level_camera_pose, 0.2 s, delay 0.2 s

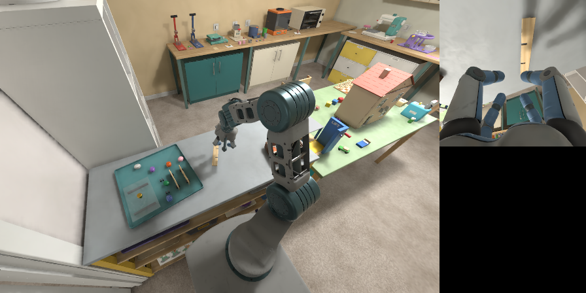R 27 641 618, -4 91 41, -61 -35 71, 52, tips 0 -35 157, 35 0 157, 0 35 157, -35 0 158. Base. Head -25 49. Camera 1564, 0 75 66, 100 0 0
R507660405496591541439465571052t500500500i500500500m500500500r500500500 B500500500 E500500

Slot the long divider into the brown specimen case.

R494677405500600503432498574053m500501500
